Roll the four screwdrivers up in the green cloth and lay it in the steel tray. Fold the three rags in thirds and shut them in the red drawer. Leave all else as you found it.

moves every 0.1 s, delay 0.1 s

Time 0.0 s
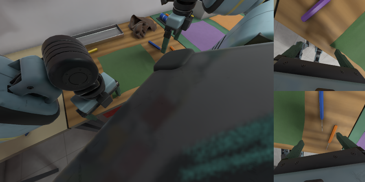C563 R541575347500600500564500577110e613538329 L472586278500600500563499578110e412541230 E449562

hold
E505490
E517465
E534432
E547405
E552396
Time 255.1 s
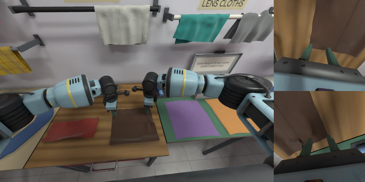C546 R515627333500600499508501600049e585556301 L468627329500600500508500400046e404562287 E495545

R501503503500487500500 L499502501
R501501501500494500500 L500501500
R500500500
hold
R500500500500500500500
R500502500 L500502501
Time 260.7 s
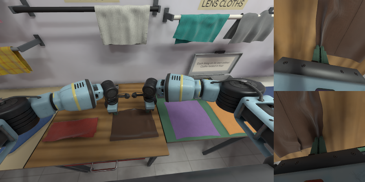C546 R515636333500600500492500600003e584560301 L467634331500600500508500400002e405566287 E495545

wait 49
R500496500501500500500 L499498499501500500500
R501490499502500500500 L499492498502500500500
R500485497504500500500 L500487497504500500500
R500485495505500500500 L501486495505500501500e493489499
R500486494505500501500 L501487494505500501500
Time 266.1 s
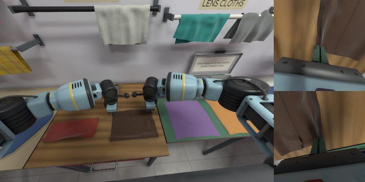C546 R516632332500600504493496600003e586558300 L467631330500600504508504400002e403564286 E495545

R501488493506500501500 L501489494505500500500
R501490491507500500500e509490498 L500490492506500500500
R501489488507500500500e509490498 L501489489508500501500
R501489485508500501500e511492497 L501490485509500501500
R502492482509500501500e510494497 L501491483509500501500
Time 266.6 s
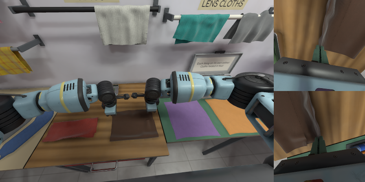C546 R516625327499599515492485599003e591553299 L468625326499599515508515402002e399560284 E495545

R501493482510500500500 L502493483510500501500
R501496481510500500500 L502496482510500501500
R502500481510500500500 L502499482510500501500
R502502482510500500500 L501502482510500501500
R502505482510500500500 L501505482510500501500
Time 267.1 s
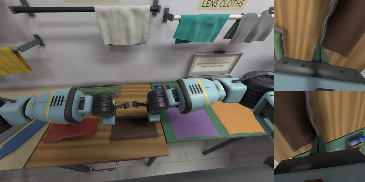C546 R517622317497594533493467594003e594552298 L468622316498594533508533406002e395560282 E495545

R501507482510500501500 L501506483510500501500
R501507484509500501500 L502507485509500501500
R501508487508500500500 L502507487508500501500
R501510490507500500500 L501508490506500501500
R500511492506500500500 L501510492505500500500
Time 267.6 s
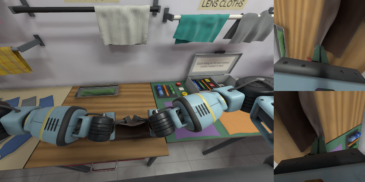C546 R517625309496587549494451587003e593557298 L469625308496587549507549413002e395565281 E495545

R501512493505500500500 L500511494505500500500
R501511495505500500500 L500511494505500501500e503507500
R500509496 L501509495504500501500
R500506497502500500509 L501506497502500500510
R500503499499500500500 L500502499499500499500
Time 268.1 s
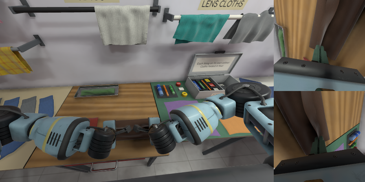C546 R518631305496583556494444582003e591563298 L469630304495582557507557418002e397570281 E495545

R500500500496500500516 L499499501495500500511
R500497501492500500500 L500497501492500500500
R500497501489500499515e505486502 L500497501489500499515
R500496501487500499500 L500497501488500499500
R500496500487500499517 L500497501487500499516
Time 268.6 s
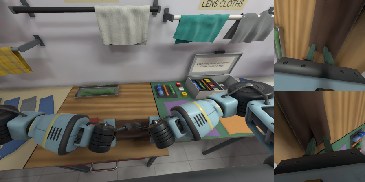C546 R518631305496588548494452588034e592560298 L469630304496588548507548413034e395568281 E495545

R500497499486500499500 L500497499486500499500
R500499497486500499520 L500498497486500498519
R500499494485500499500 L500499495485500498500
R500499492484500499518 L500499493484500499519e500494502
R500498492484500500500 L501499492484500499500e503495503
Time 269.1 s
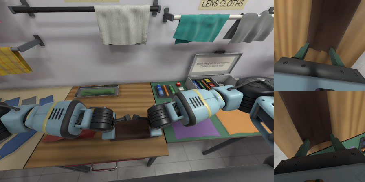C546 R518630304499597524493476597069e594556298 L469629303498597524508524403068e394564281 E495545

R500499492485500500507 L502499492486500498507e501498501
R501499493489500499500 L501500493489500499500
R500500495493500499500 L500501495493500500500
R500503498 L500502497496500500500
R501506499499500500500 L500505499
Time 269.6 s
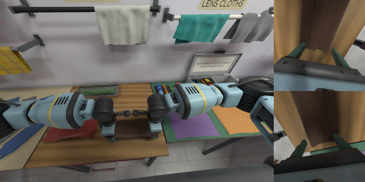C546 R518629300500600501492499600090e594556298 L470629299500600501508501400089e395564282 E495545

R501509500 L500508500
R500511500 L500509500
R500510500 L500509500
R500507500500500500497 L500507500500500500497
R500504500 L500504499
